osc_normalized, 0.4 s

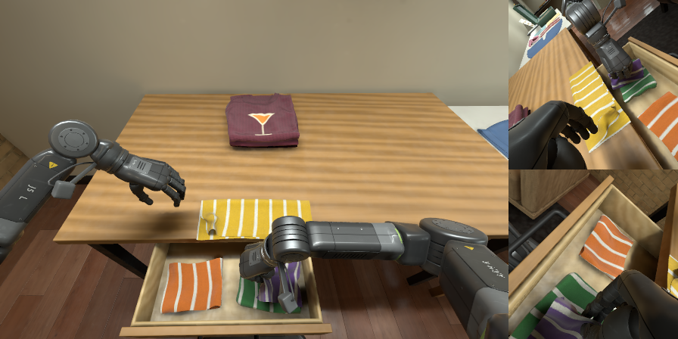R 258 -21 766, 0 -28 -96, 0 96 -28, 0, tips 16 36 124, 22 51 126, 3 52 126, -12 47 122, -28 49 109. L 395 234 923, 0 0 -100, 0 100 0, 53, tips 15 -12 124, 21 -81 125, 4 -81 125, -12 -82 122, -28 -83 109. Base. Head 0 46. Camera 110 3 1375, 65 0 -76, 0 -100 0

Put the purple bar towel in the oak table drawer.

[0.002, 0.187, -0.170, -0.104, 0.010, 0.000, 1.00, 0.000, 0.000, 0.000, 0.000, 0.000, 0.000, 0.000, 0.000, 0.000, 0.000, 0.000, 0.000, 0.000, 0.000, 0.000, 0.000, 0.000, 0.000, 0.000, 0.000, 0.000, -0.12, 0.000, 0.000, 0.000, 0.000, 0.000, 0.000, 0.000, 0.000, 0.000, 0.000, 0.000, 0.000, 0.000, 0.000, 0.000, 0.000, 0.000, 0.000, 0.000, 0.000]
